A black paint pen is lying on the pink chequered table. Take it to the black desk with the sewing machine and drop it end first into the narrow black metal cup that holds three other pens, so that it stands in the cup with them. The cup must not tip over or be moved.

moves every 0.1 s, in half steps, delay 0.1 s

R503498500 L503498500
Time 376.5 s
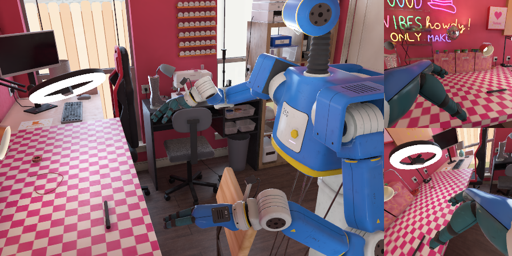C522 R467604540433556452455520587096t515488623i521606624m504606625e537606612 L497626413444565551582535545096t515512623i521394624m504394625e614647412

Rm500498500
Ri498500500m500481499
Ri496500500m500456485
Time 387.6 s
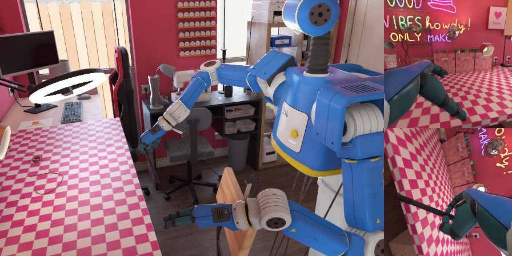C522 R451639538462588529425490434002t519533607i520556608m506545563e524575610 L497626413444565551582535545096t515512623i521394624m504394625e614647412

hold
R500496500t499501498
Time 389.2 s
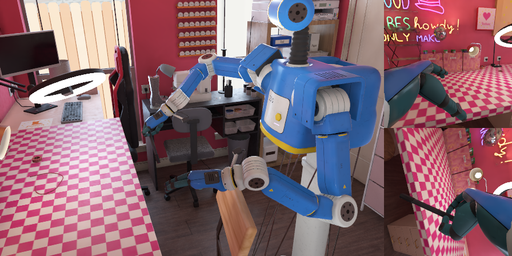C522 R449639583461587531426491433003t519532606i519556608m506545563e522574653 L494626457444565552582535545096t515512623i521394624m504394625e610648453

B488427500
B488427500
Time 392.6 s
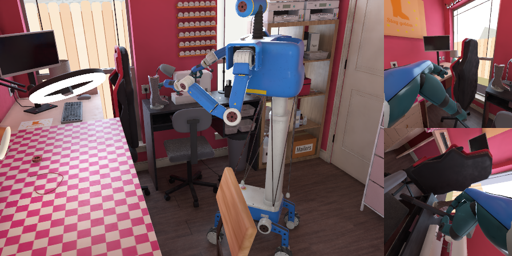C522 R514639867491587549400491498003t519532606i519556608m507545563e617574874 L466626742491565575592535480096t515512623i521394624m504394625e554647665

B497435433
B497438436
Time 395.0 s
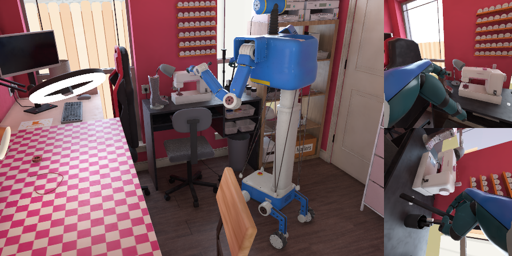C522 R589637940512581557405494529003t519532606i519556608m507545563e687574904 L505626828517565574580535451096t515512623i521394624m504394625e562647727

R480490594528496484500t499504498i501494497
R479490598530496485500t499505497i501493496
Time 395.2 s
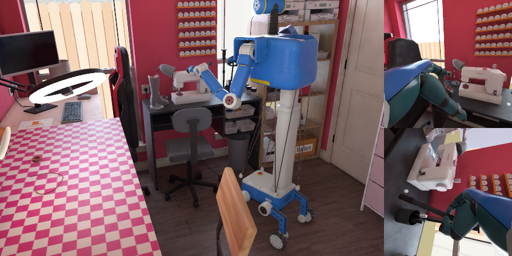C522 R587636949515575564404496528003t518532606i519556608m507545563e684575904 L505626828517565574580535451096t515512623i521394624m504394625e562648727

R480494596528498484500t500505496i502492495e449512506
R482500590527498485500t500506496i502491495e451512504
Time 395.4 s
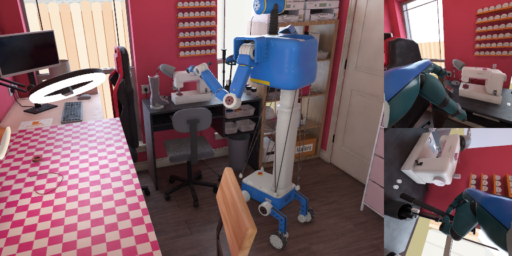C522 R585635959518568571404499526002t518533607i518556608m507545563e679576905 L504626828517565574580535451096t515512623i521394624m504394625e562647727

R484500582525498487500i502490494e452514503
R487506569521498489500e459518501
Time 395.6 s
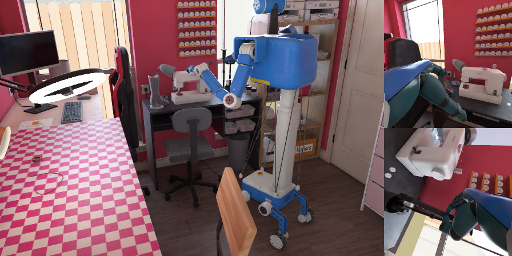C522 R583636970522559578403502526002t518533607i519556608m506545563e672578906 L505626828517565574580535451096t515512623i521394624m504394625e562647726

R488502554517498491500
R495502532511498493500
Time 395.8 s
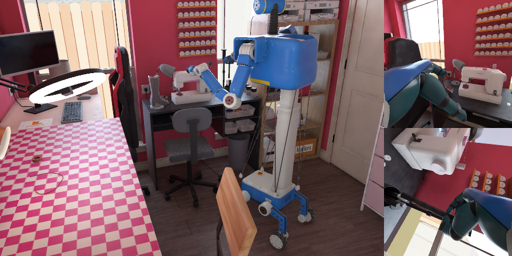C522 R582636975523555580403503526002t518533607i518556608m507545563e670578906 L504626828517565574580535451096t515512623i521394624m504394625e562647727

R499498512t499504496i502492495
Rt499501498i501494497
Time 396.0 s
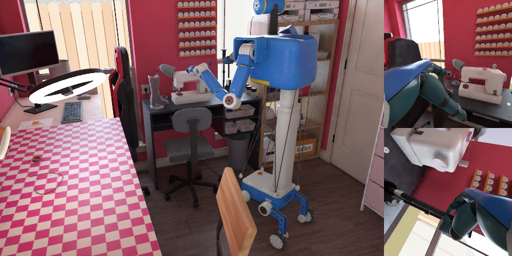C522 R582636978524552582403505525002t518533607i519556608m507545563e667580906 L504626828517565574580535451096t515512623i521394624m504394625e562648727

R502496497502500501500t499500498i501495497
hold
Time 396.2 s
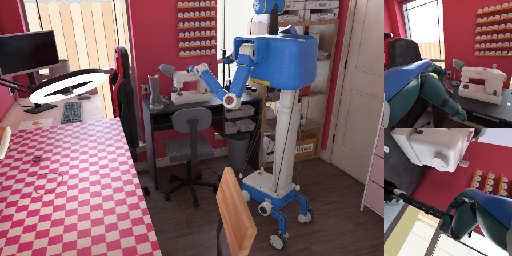C522 R582636978524552582403505525003t518533606i519556608m506545563e667580906 L505626828517565574580535451096t515512623i521394624m504394625e562648727

hold
hold
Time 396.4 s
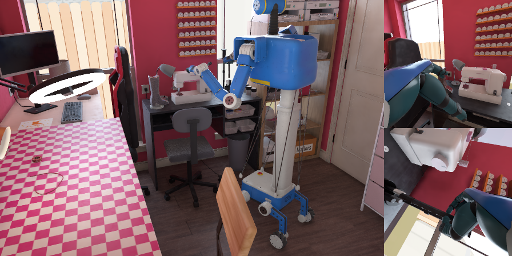C522 R582636978524551583403504525003t518532606i519555608m507545563e667580906 L505626828517565574580535451096t515512623i521394624m504394625e562648727

hold
R497512500
R493528502
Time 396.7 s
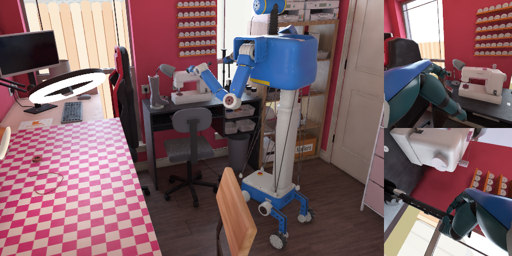C522 R582636978524551583403504525003t518532606i519555608m507545563e667580906 L504626828517565574580535451096t515512623i521394624m504394625e562648727

R493546502502500501500
R497556500
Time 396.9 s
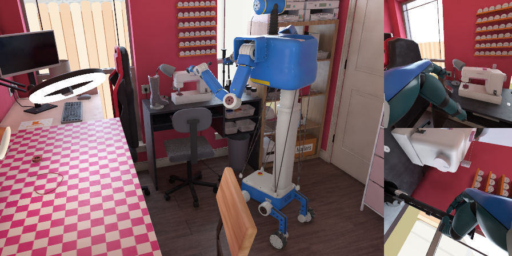C522 R581640978524551582403504525003t518532606i519555608m507545563e666582906 L505626828517565574580535451096t515512623i521394624m504394625e562648727

R500568497
R502576497502500501500
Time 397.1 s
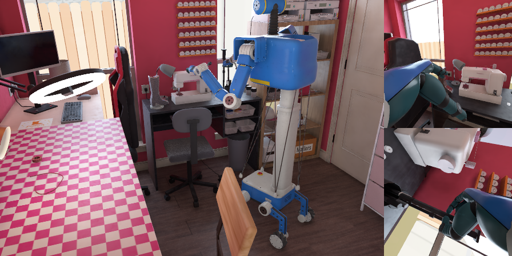C522 R580648979524551583403504525003t518532606i519555608m507545563e664587905 L504626828517565574580535451096t515512623i521394624m504394625e562648727

R502580497
R501578498e472548483
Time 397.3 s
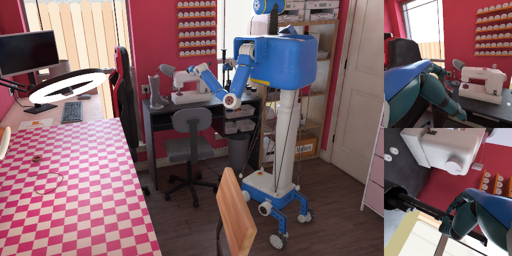C522 R581654979524551583403503525003t518532606i519555608m507545563e663590904 L504626828517565574580535451096t515512623i521394624m504394625e562648727

R501574498
R501568498
